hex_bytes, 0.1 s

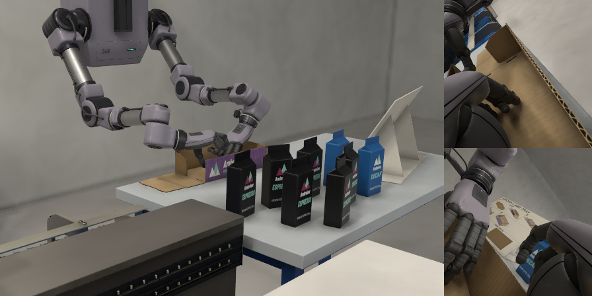R 6 484 1816, 61 77 19, 73 -64 22, 34, tips 16 13 111, 24 79 112, 5 44 75, -11 40 67, -27 37 59. L 41 539 1961, -5 100 1, 67 3 74, 96, tips 16 9 123, 26 -105 124, 5 -107 125, -16 -106 122, -40 -102 103. Base. Camera 1354, 1 24 97, 100 -3 0

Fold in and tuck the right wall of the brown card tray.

8357627757FC8187E6A9D8008008008008008008008008008008008008008008008008008008008008001C3800800800800800800800800800800800800800800800800800800
